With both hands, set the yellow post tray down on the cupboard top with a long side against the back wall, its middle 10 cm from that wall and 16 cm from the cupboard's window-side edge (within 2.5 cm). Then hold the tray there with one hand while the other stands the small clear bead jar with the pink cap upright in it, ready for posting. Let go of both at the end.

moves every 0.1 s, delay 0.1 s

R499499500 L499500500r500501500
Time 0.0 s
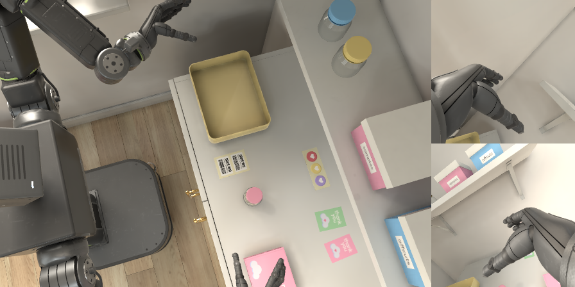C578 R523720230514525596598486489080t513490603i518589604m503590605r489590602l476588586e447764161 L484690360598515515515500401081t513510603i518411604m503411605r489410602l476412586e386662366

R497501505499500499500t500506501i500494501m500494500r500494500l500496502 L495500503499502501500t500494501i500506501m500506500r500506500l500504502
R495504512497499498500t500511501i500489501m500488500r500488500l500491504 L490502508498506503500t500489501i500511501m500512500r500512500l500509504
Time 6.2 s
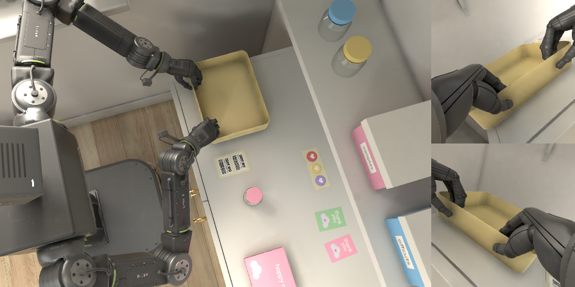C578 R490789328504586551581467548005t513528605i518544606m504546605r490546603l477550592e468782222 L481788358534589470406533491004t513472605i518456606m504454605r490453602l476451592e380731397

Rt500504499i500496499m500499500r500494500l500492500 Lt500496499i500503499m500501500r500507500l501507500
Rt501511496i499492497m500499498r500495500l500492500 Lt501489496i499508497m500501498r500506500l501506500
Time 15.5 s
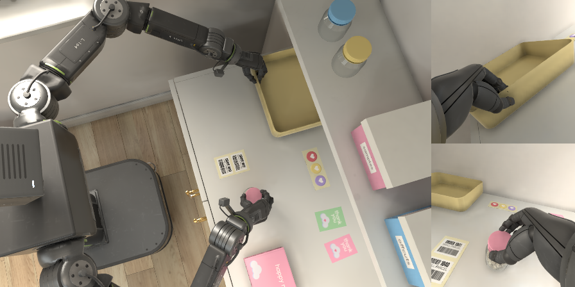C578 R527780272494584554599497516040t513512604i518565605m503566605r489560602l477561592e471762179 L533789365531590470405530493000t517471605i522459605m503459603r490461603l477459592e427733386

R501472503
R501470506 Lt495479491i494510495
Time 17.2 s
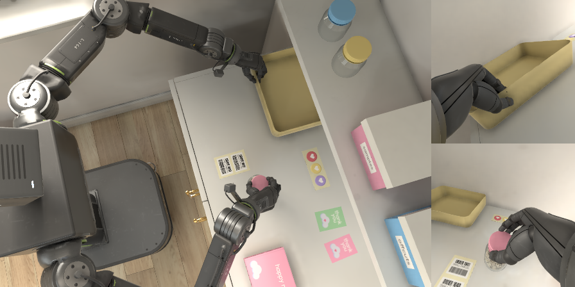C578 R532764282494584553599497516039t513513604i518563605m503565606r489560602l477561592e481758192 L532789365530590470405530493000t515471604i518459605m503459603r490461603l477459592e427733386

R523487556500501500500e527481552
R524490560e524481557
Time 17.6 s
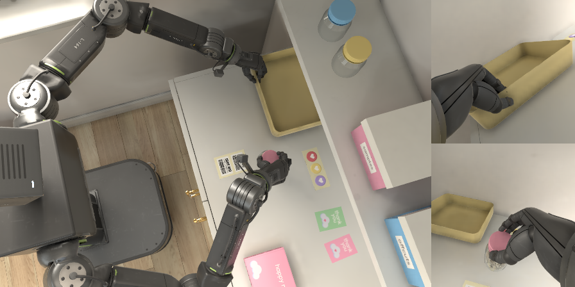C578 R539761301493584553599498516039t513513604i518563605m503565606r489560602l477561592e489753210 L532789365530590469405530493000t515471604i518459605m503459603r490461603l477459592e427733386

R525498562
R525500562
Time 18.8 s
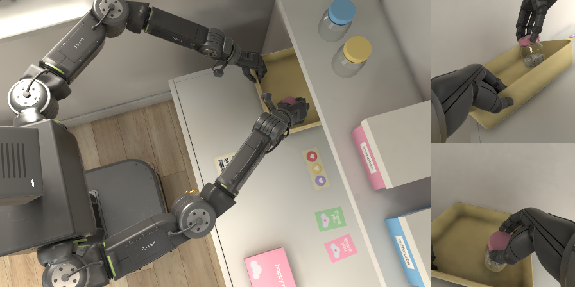C578 R555775340494584553599497516039t513513604i518563605m503565606r489560602l477561592e485739255 L532789365531590469405530493000t515470604i519458605m503459603r490461603l477459592e427733386

R500513499e497500506
hold
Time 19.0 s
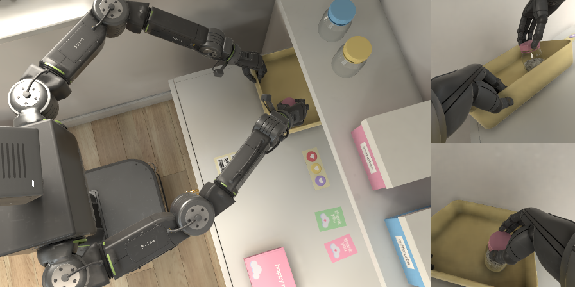C578 R555778341494584554599497515039t513513604i518563605m503565606r489560602l477561592e485739256 L532789365531590469405530493000t515470604i519458605m503459603r490461603l477459592e427733386

R499503498
hold
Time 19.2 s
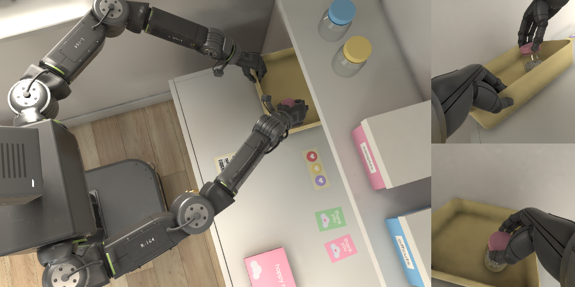C578 R555779340494584554599497515039t513513604i518563605m503565606r490560602l477561592e484739256 L532789365531590469405530493000t515470604i519458605m503459603r490461603l477459592e427733386

hold
Rt501517497i498491498m501493498
Rt500505500i499497500m500498500r500499500
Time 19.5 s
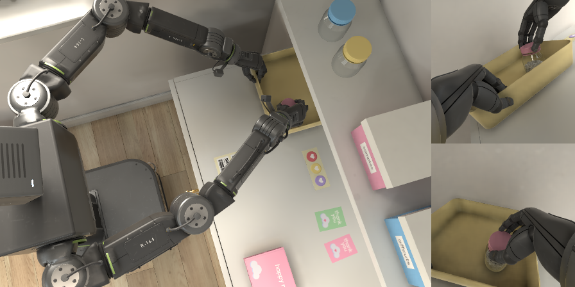C578 R555779340494584554599497515039t513513604i518563605m503565606r490560602l477561592e484739256 L532789365531590469405530493000t515470604i519458605m503459603r490461603l477459592e427733386

Rt500499500i500501500m500501500r500501500l500501500
R499499498t500499500i501501500m500502500r500502500l500502500
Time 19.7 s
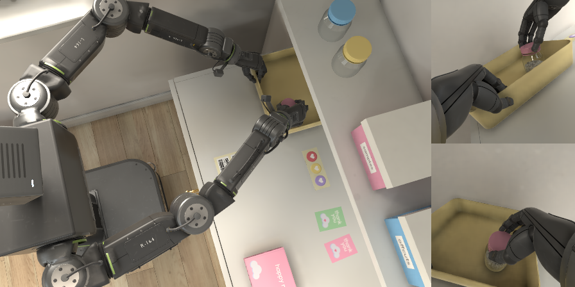C578 R555779340494584554599497515042t513511605i518564605m503566606r489560602l477561592e484739256 L532789365531590469405530493000t515470604i519458605m503459603r490461603l477459592e427733386

R499496497t500499500i501502500m500502500r500503500l500503500
R499491495t499498500i500502500m500503500r500503500l500503500
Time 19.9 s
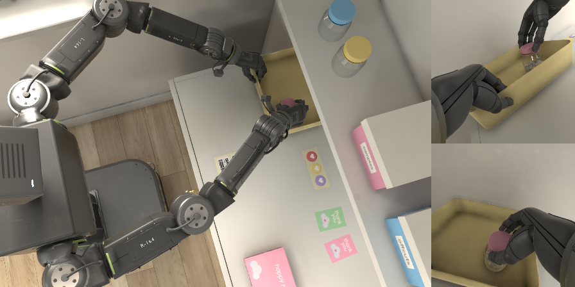C578 R555779340494584554599497515043t513510605i519565605m504567606r489561602l477562592e484739256 L532789365531590469405530493000t515470604i519458605m503459603r490461603l477459592e427733386

R499483491t499495500i500506500m500506500r500508500l500508500
R496475486t499491500i499511500m500510500r500513500l501513499
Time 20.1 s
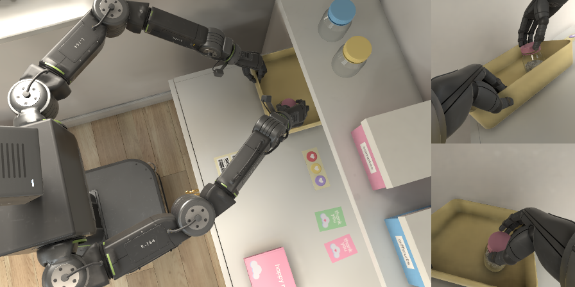C578 R555778340494584554599497515046t513509605i519567605m503569606r489563602l476564592e485739255 L532789365531590469405530493000t515470604i519458605m503459603r490461603l477459592e427733386

R492468479t500487500i499515500m500514500r500519500l501516498e517491462
R486464472t500489500r500516500l500512497e518490451
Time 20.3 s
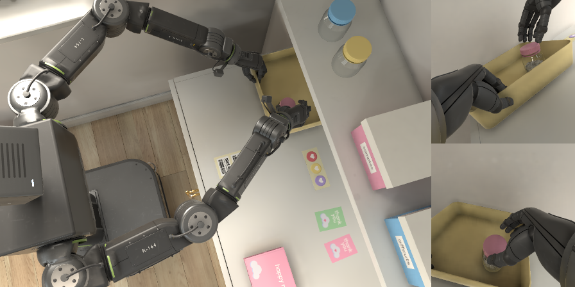C578 R554772337494584554599497515064t512501605i518577606m503578606r489575603l477576591e488737248 L532789365531590469405530493000t515470604i519458605m503459603r490461603l477459592e427733386

R477463464i500507500e517491441
R469464457i500503500l500504498e514492435
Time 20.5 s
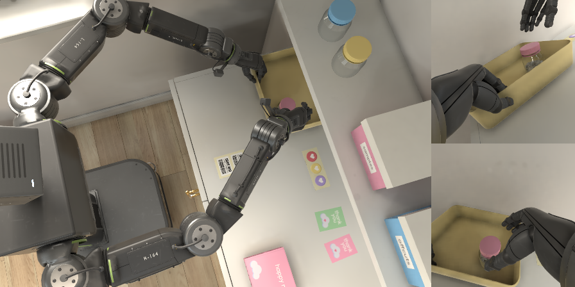C578 R551766332495584554599497514076t512495605i518583606m503583606r489584603l477581589e492736239 L532789365531590469405530493000t515470604i519458605m503459603r490461603l477459592e427733386

R463470454
R460476455
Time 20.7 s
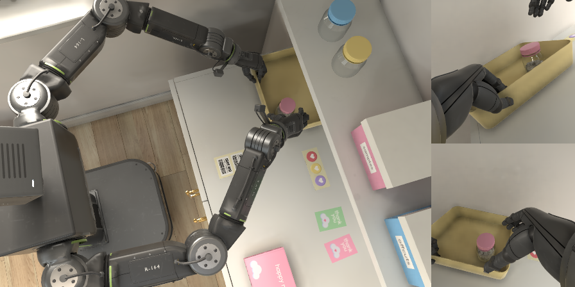C578 R548762326495584554599497514077t512494605i518584606m503584606r489585603l477583588e493735234 L532789365531590469405530493000t515470604i519458605m503459603r490461603l477459592e427733386

R464483462 Lt493479491i497508497
R470489470l500499501
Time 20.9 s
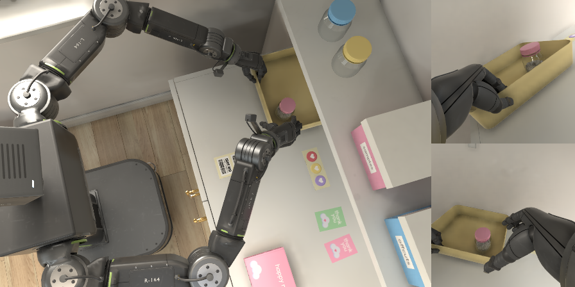C578 R541758319495584554599497514077t512494605i518584606m503584606r489585603l477584588e494735223 L532789365531590469405530493000t515470604i519458605m503459603r490461603l477459592e427733386

R480494481
Rl499500500 Lt494480491i499510496
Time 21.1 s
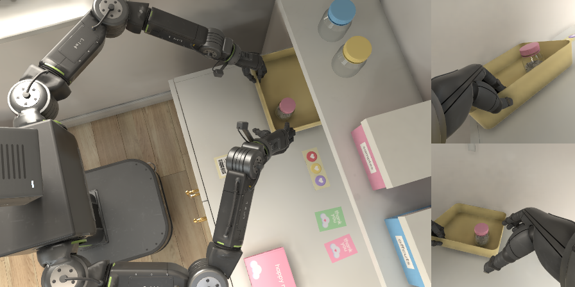C578 R536756314495584554599497514077t512494605i518584606m503584606r489585603l477583588e494735214 L532788364531590469405530493000t514470604i517458605m503459603r490461603l477459592e427733386

hold
Rl500501499
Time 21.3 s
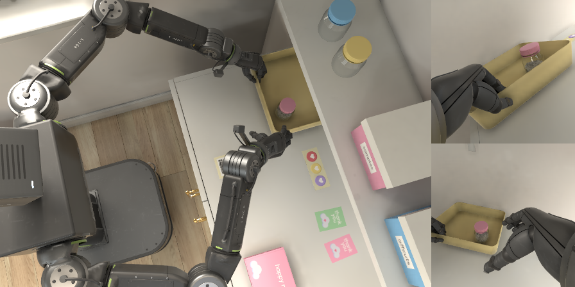C578 R535756313495584554599497514077t512494605i518584606m503584606r489585603l477582589e494735214 L532788364531590469405530493000t514470604i517458605m503459603r490461603l477459592e427733386

L501499501500500499500
hold
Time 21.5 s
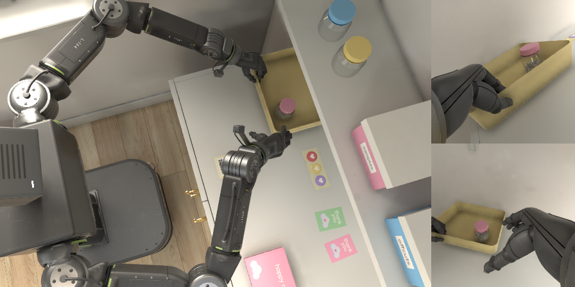C578 R535756313494584554599497515077t512494605i518584606m503584606r489585603l477581589e494735213 L532788364530590469405530493000t514470604i517458605m503459603r490461603l477459592e427733386

hold
hold
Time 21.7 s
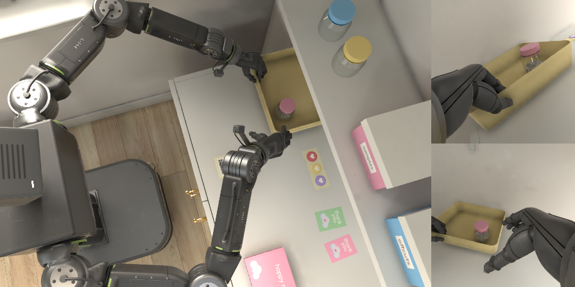C578 R535756313494584554599498515077t512494605i518584606m503584606r489585603l477581589e494735213 L532788364531590469405530493000t514471604i517459605m503459603r490461603l477459592e427733386

hold
Lt496489496i500505498
Lt500499500i500499500
Lt500501500m500499500r500499500l500499500
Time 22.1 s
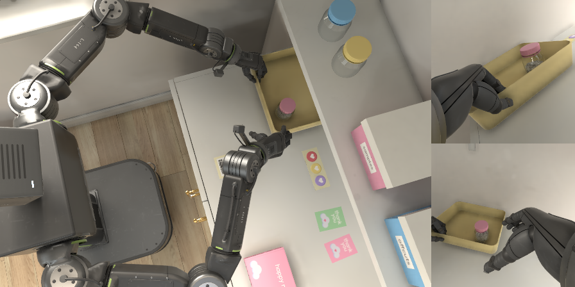C578 R535756313494584554599498515077t512494605i518584606m503584606r489585603l477581589e494735214 L533788365531590469405530493000t514472605i517459605m503459603r490461603l477459592e427733386

L499498500t499500500i500498501m500498500r500498500l500498500
R499499499 L499496499t499500499i500496501m500497500r500497500l500497500
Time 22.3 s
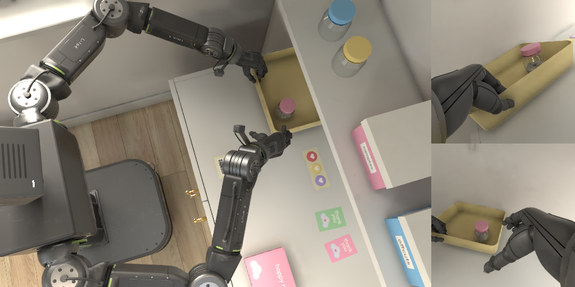C578 R535756313494584554599498515077t512494605i518584606m503584606r489585603l477582589e494735214 L533788365531590469405530493003t515475605i517459605m503458603r490460602l477459592e427733386

L498492499t499501499i500493501m500496500r500496500l500496500
L497485499t498506499i500486500m500490501r500485501l500488500
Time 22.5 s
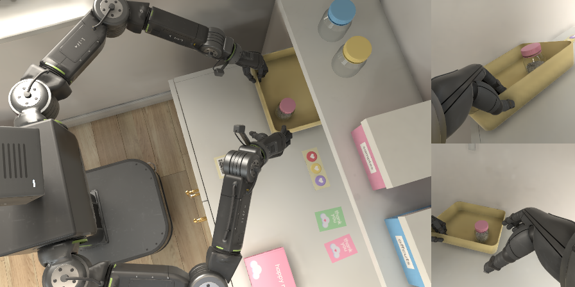C578 R535756313494584554599498515077t512494605i518584606m503584606r489585603l477582589e494735213 L533788365531590469405530493006t515476605i517458605m503456603r490458602l477456592e427733386

L495478498t498512499i500482501m500484502r500483501l500484500
L492471496t498517500i500481500m500481502r500482500l499480500
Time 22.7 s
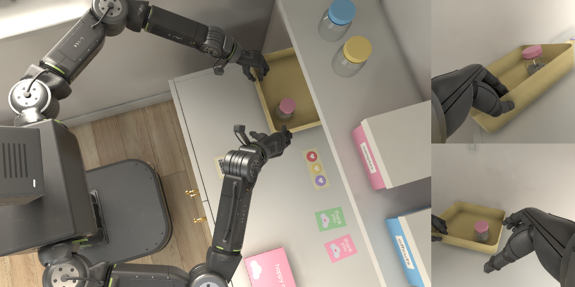C578 R535756313494584554599498515077t512494605i518584606m503584606r489585603l477582589e494735213 L533785365531590469405531493019t513480604i517448606m503448604r489447603l477447592e426731387

L488465495t499517500i501481499m500480501r500484499l499481500e491476507
L480460493t500515500i501482499m500484501r500483499l500483499e483475511
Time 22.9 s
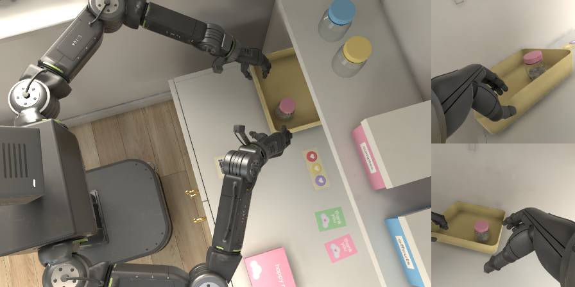C578 R535756313494584554599498515077t512494605i518584606m503584606r489585603l477582589e494735213 L531779364531590469405531493043t512491604i517436606m503436605r489437603l476435593e424728388

L472458491t500508500m500488500r500486499l501489499e474476513
L465462489t500502500e469482514
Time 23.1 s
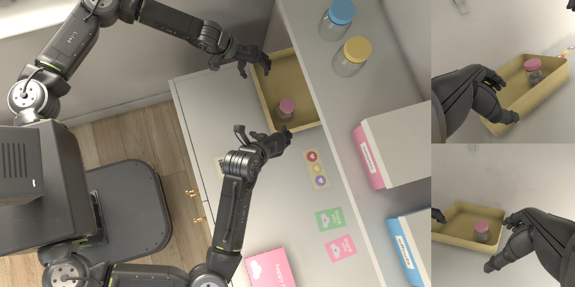C578 R535756313494584554599498515077t512494605i518584606m503584606r489585603l477582589e494734213 L527773363531590470405531493060t512499604i518426605m503427606r489427602l476425592e420723390

L462468487l500497499e468487513
L464477488
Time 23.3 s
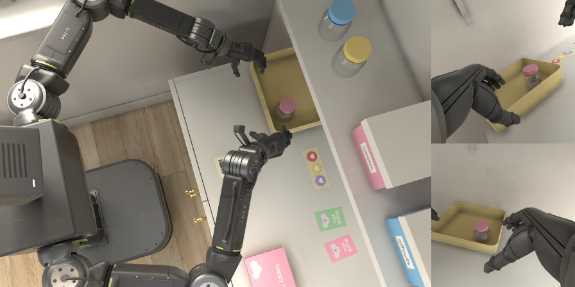C578 R535756313494584554599498515077t512494605i518584606m503584606r489585603l477582589e494735213 L523768362532590470405531493062t512499604i518424605m503424605r489424602l477424591e417722392

L469485489r500499500
L480491492
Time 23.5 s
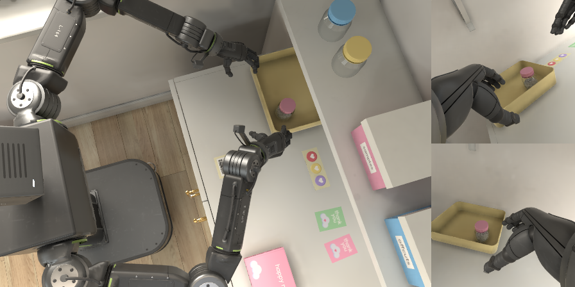C578 R535756313494584554599498515077t512494605i518584606m503584606r489585603l477583589e494735213 L517765360532590470405531492061t512498604i518424605m503424605r489424602l477422591e412720394

L489496495
hold
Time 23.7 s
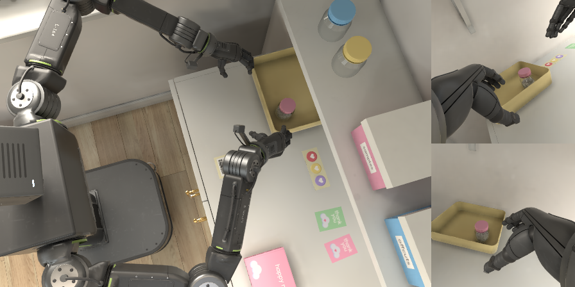C578 R535756313494584554599498515077t512494605i518584606m503584606r489585603l477583588e494735213 L514763359532590470405531492061t512498604i518424605m503424605r489423602l477422591e408720395

L498499498
hold
